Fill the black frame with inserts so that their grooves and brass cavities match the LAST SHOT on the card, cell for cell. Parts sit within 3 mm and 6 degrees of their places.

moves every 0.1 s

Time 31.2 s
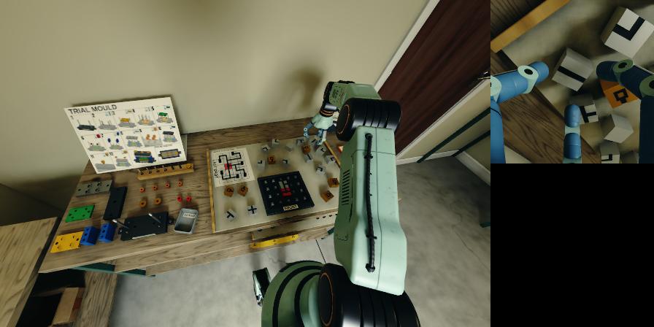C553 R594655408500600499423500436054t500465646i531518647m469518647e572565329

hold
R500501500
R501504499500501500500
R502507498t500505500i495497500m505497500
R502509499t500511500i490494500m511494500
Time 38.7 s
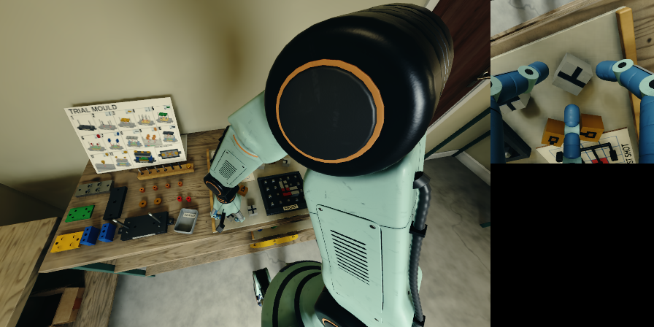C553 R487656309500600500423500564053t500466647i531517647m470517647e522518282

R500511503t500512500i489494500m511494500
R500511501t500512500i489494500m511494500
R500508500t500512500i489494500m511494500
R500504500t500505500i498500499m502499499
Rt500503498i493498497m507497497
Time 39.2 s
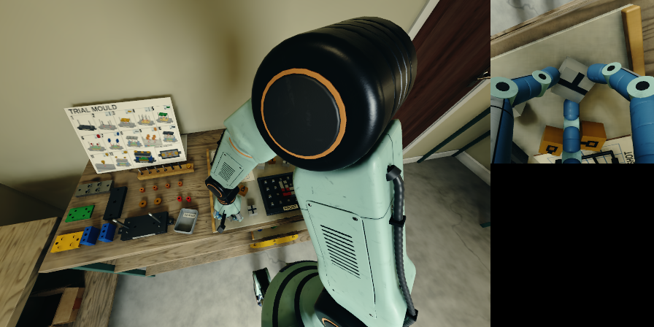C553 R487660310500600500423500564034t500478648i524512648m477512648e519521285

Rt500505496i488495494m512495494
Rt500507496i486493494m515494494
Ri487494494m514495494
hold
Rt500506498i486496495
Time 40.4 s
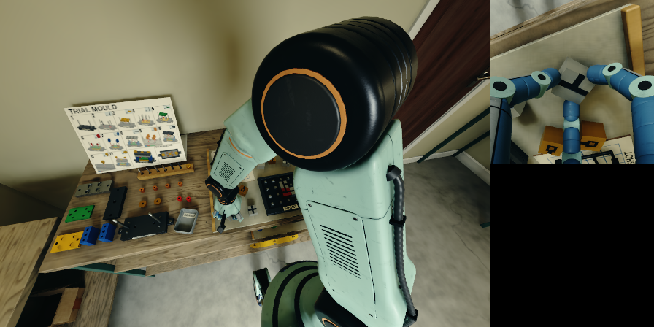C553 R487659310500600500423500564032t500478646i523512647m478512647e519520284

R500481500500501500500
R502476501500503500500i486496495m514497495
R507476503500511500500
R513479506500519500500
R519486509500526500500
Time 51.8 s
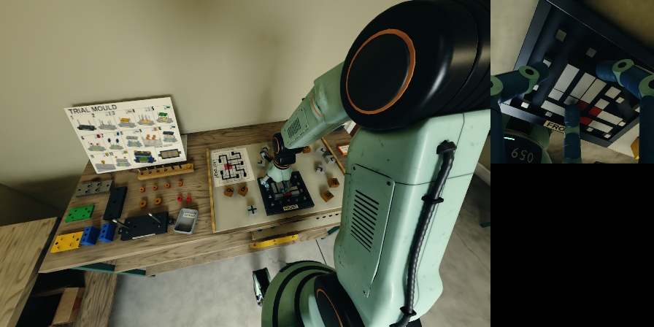C553 R535655339501600501598499518054t500466647i531517647m469518647e543519293

R500492500
R499489503500501500500
R497487508500502500500
R492490519500505500500
R488495529499509500500
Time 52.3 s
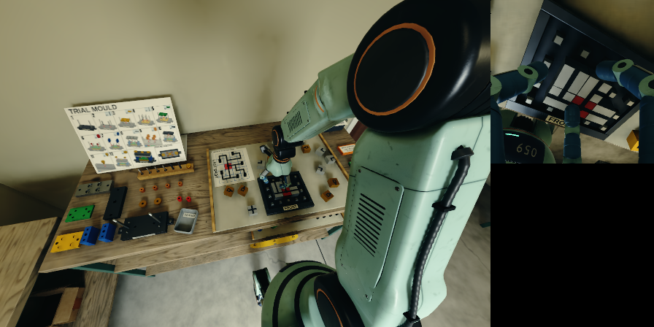C553 R533649343501600501599499514054t500465647i531517647m469518647e543518291

R484501540499511500500
R482506546500512501500
R482510546500512501500
R483512542500512500500
R487512530500509500500
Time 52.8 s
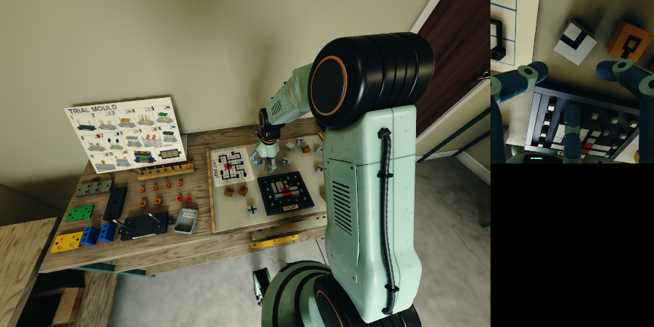C553 R524652366501600499600499492054t500465647i531517647m469518647e538529306

R492509519501506501500
R497505509
R499501503501501500500
hold
hold
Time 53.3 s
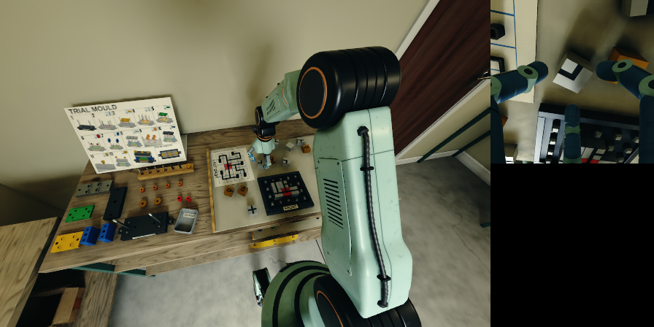C553 R522655371500600500599500486054t500465647i531517647m469518647e537533310

R501504500
R501508500t500506500i494497500m505497500
R501511500t500512500i489494500m511494500
R500511500t500512500i489494500m511494500
R500508500t500512500i488493500m511493500
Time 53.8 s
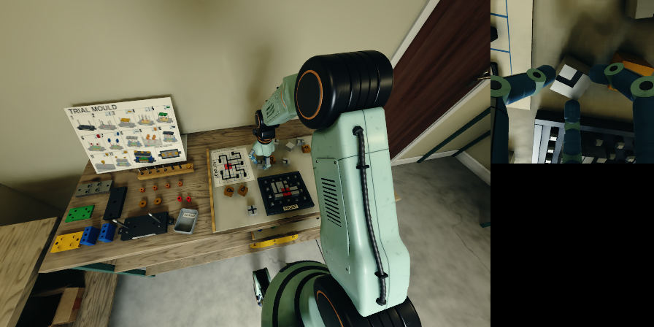C553 R522659371500600500599500486036t500475647i523513647m477513647e536535311

R500504500t500512500i499500499m500500499
Rt500502498i493498497m506498497
Rt500503496i488495494m512496494
Rt500503496i484492493m516492493
R500500500i485494494m515494494
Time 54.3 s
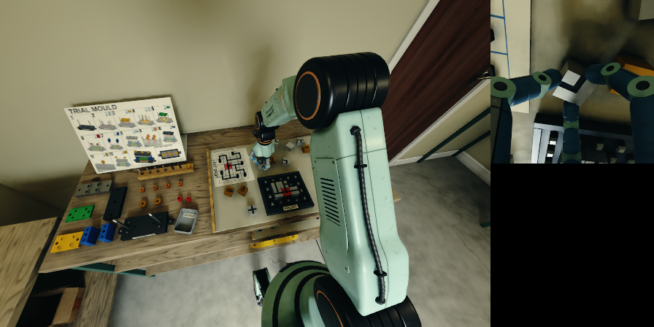C553 R522660371500600500599500486031t500480645i522510647m477511646e536536312

Ri485496494m515496495
Ri486497494m514497495
hold
Ri486498495
R500499500t500504499i485498495
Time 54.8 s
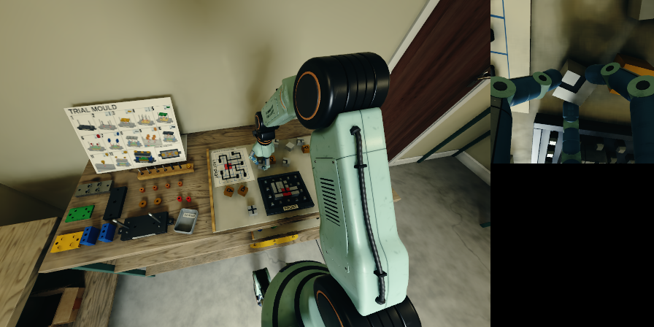C553 R522660371500600500599500486030t500480645i522511647m477511646e536536312

R500495500m515497495
R500489500t500503499
R501482499m515498495
R503477497500499500500
R510476490500496500500
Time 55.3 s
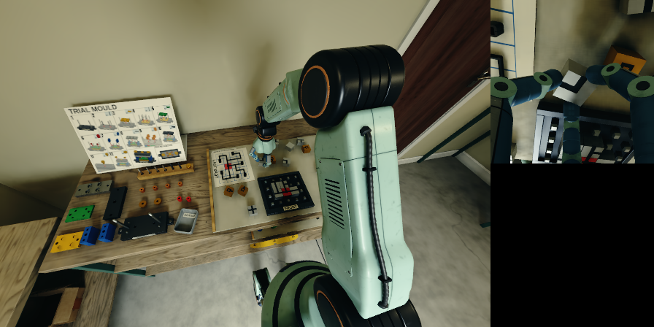C553 R523653371500600501599500487030t500480645i522511647m477512647e537532308

R519479482500494500500t500502499
R528486474500492499500
R533494469499491499500
R536499467499490499500i484498494
R537502466500490499500
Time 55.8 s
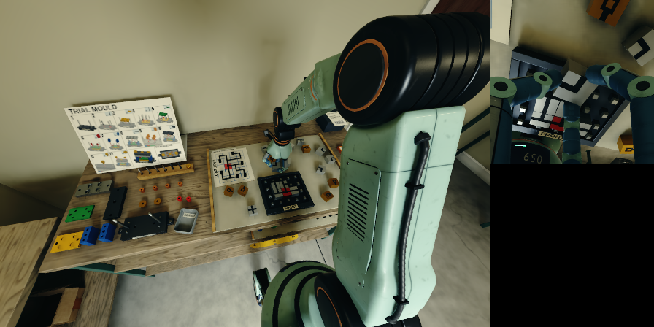C553 R538647356501600500600499502031t500480645i522511647m477512647e545521297

R534504468500490499500t500501500
R530506471499491499500m516498495
R522505479499493499500
R514504487500496499500
R507502494500498499500
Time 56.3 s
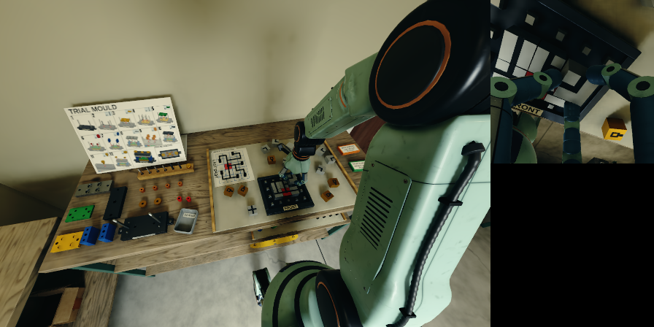C553 R552649343502600501599498517031t500480646i522512647m477513647e550517291

Rm516497494
hold
hold
R499504500499500501500
R499508500499501501500
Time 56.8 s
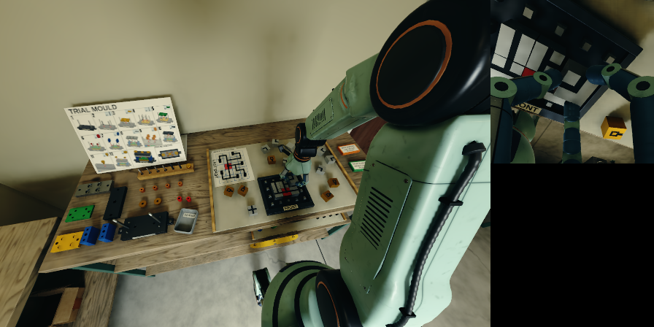C553 R552650342502600500598498517031t500480646i522512647m477513647e550518292

R499510500
R499510499i489497496m512497496
R499507498t500501500i496499499m504499499
R499503499t500499500i501501500m499501500
R500501500t500497500i502502500m497502500
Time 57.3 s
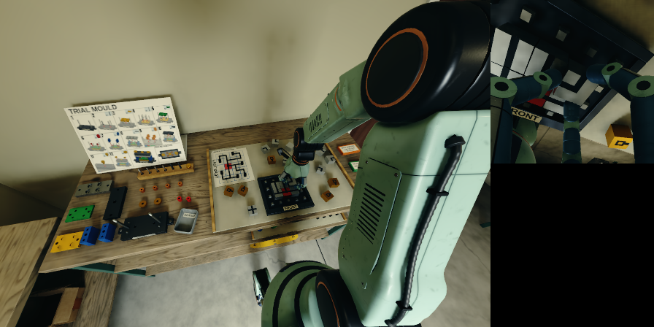C553 R552654342501600500599499516032t500480646i523512647m476513647e550520295

Rt500494500i504503500m496503500
Rt500487500i509506499m491506499
Rt500489501i507505500m494504500
Rt500492501i504503500m497502500
R500499500t500504501i495498500m505498500
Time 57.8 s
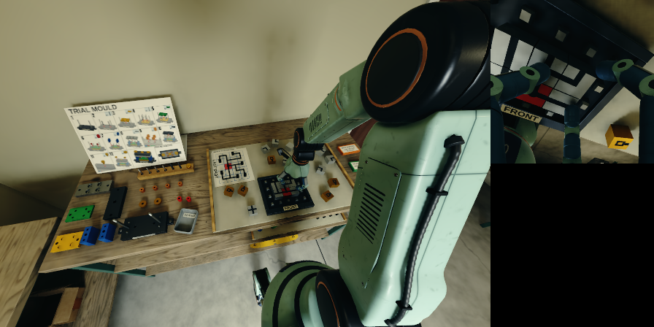C553 R552655342501600500599499516054t500466646i531517647m469518647e550520295

R500496500t500505500i495498500m505497500
R500492501t500505500i495497500m505497500
R503488502t500502499i498499499m502499499
R507487504t500503499i496498499m504498499
R517491511t500500499i499499499m501499499
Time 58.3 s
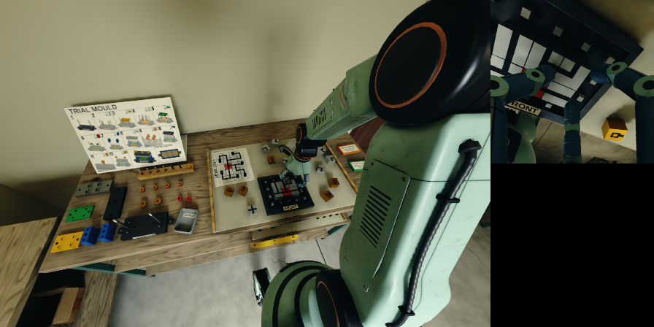C553 R553650343501600500599499516041t500472646i525514646m475515646e550518292

R527495518t500496500i503502500m497502500
R535499524t500492501i506504501m494503501
R541500527500500501500
R543500527
R543500528i502501500
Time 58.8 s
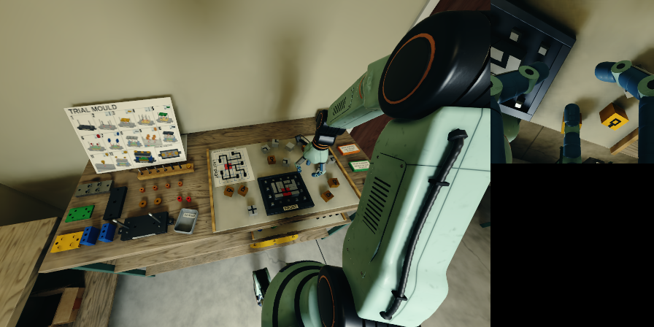C553 R572649355500600499599500516052t500465647i529517647m470517647e559522298

R542501528m499501500
R543501528
R544503528
R543507527
R539511526501500500500
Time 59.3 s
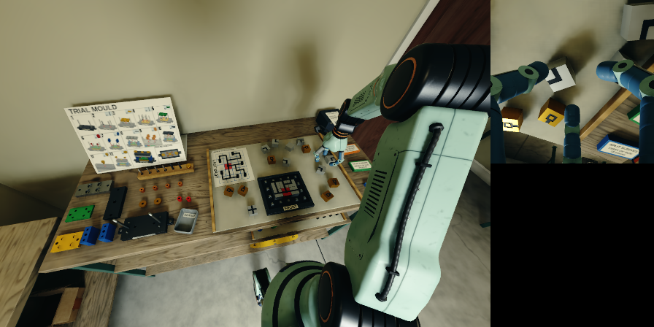C553 R596650370500600499599500516054t500465647i530518647m469518647e570533308

R535512523
R525510516
R516508510
R507504505
hold
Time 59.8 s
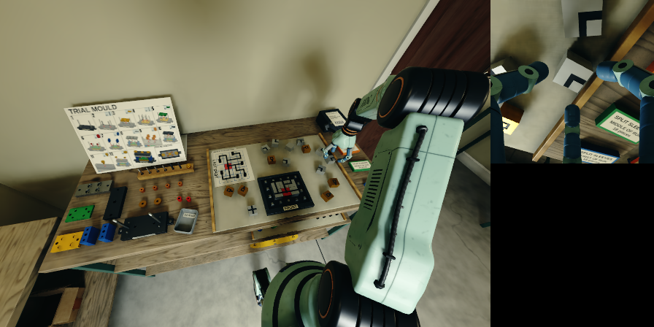C553 R608655378500600500599500516054t500465647i531518647m469518647e578542314

hold
hold
R500504500
R501508500t500506500i495497500m506497500
R500511500t500512500i489494500m511494500
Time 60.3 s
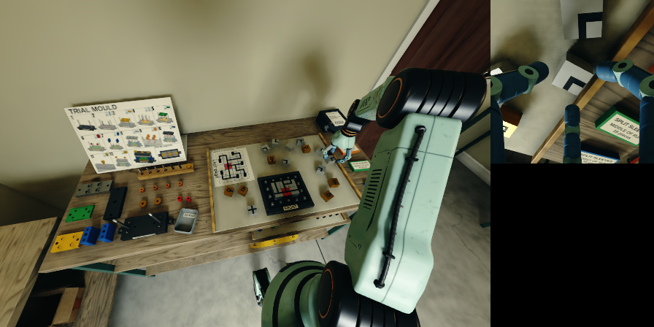C553 R608656378500600500599500516052t500466647i530517647m470517647e578543315

R500511500t500512500i489494500m511494500
R500509500t500513500i489493500m511493500
R500505500t500510500i499500499m501500499
Rt500503498i494498497m507498497
Rt500503496i488495494m512495494
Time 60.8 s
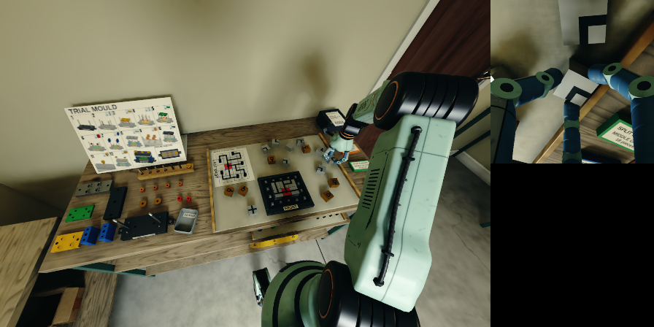C553 R608660378500600500599500516032t500481647i523513647m477513648e578545316

Rt500504496i484492493m516492493
Ri485494494m515494494
Ri486496495
Ri486497495m514497495
hold
Ri486497495
hold
R500499500i486497495
R500495500t500504499
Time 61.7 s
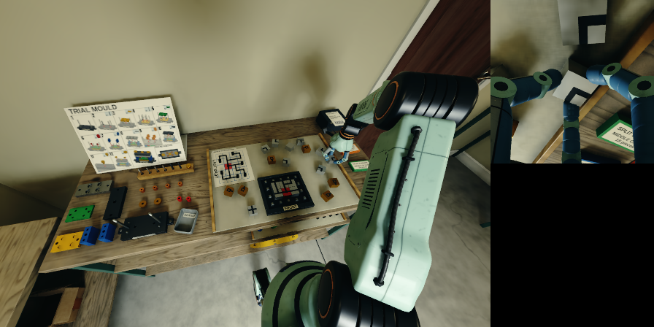C553 R608660378500600500599500516031t500480645i522512647m478511647e578545316

R500489500m515497495
R499483499
R496478497
R488477493i485498495
R478479487t500503498m515497494
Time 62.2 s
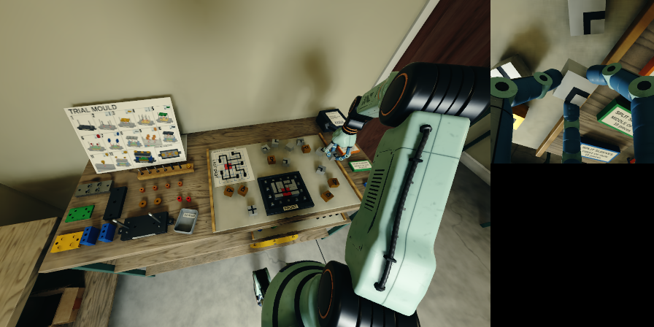C553 R606651376500600500599500516031t500480646i522512647m478512647e575538312

R468486480
R462493476t500502499
R459497474
R458499474
R458499474m516498494
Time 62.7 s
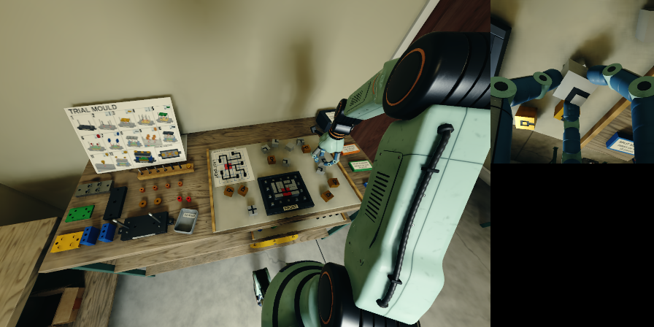C553 R585647364500600500599500516031t500480645i522512647m478512647e565526303

R458499473500499499500
R458499473t500502499
R458500473
R458500474
R458499474
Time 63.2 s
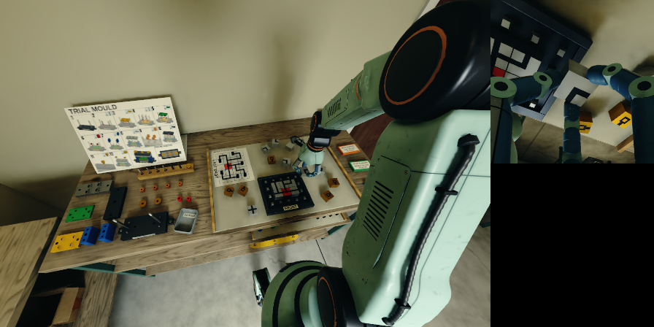C553 R562647350502600501598498517031t500480645i522512647m478512647e554519293

R458499473499500500500
R458500473t500501500
R458501474
R458503474
R461505475
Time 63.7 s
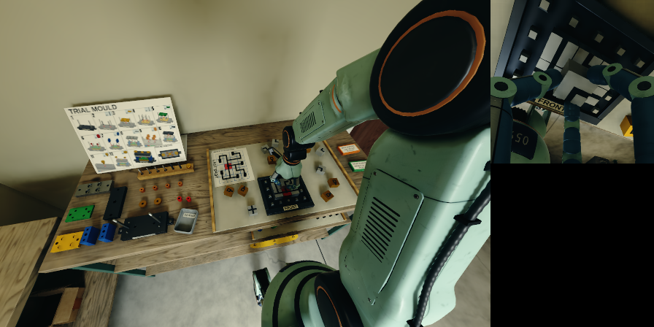C553 R539647336502600500598498517031t500480646i522512647m478512647e545515285

R465505478500500500500
R475505484
R484504490
R493502496
hold
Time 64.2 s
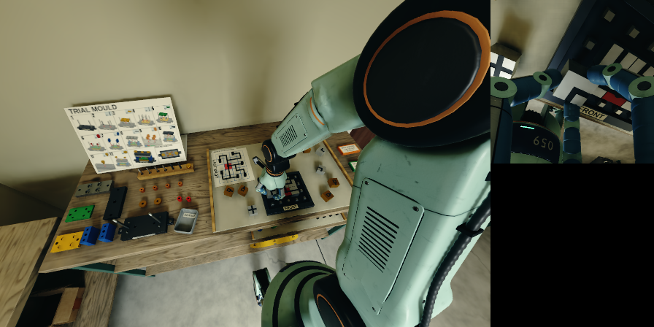C553 R527650328503600501598497517031t500480646i522512647m478512647e541514284

R500500500
hold
hold
R501504501500500501500
R501509501i484497494
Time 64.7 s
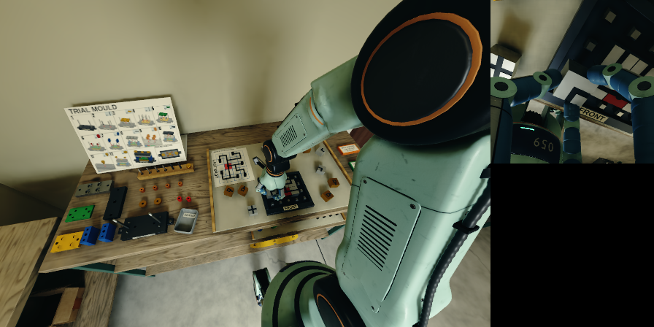C553 R527650328502600500598498517031t500480646i522512647m478512647e541514284

R501511501500499501500
R501509500i489497496m511497496
R501506500t500501500i496499499m504499499
R500503500t500499500i501501500m499501500
Rt500497500i503502500m497502500
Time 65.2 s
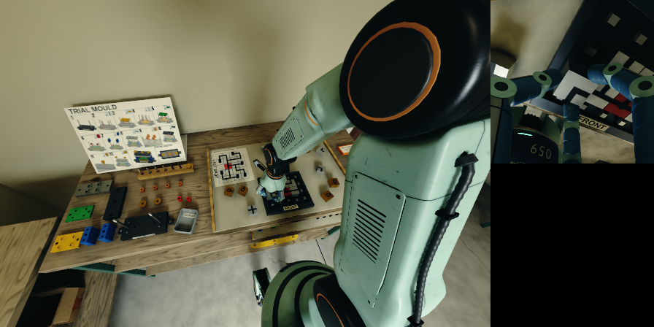C553 R528655329501600500598499518034t500479646i524513647m476513647e540516288

Rt500494500i504503500m496503500
R500500500t500488500i509506499m491506499
Rt500489501i506504500m494504500
Ri503502500m497502500
Rt500504500i495498500m505498500
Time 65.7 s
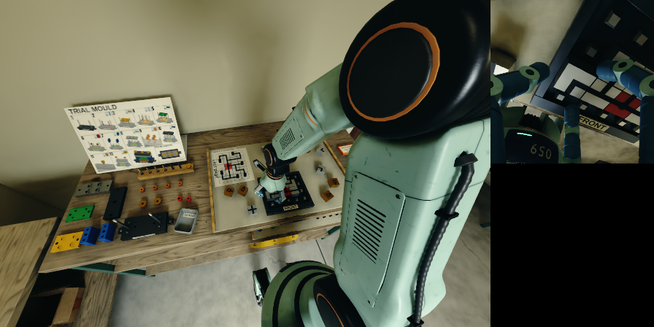C553 R528655329501600501598499518053t500466647i531517647m469517647e540516288

R500496500t500505500i495498500m505498500
R499491500t500505500i495498500m505497500
R497487501500497500500i498498499m503498499
R493487502500493500500t500503499i496497498m504497498
R483491504500484500500t500500499i499499499m501499499
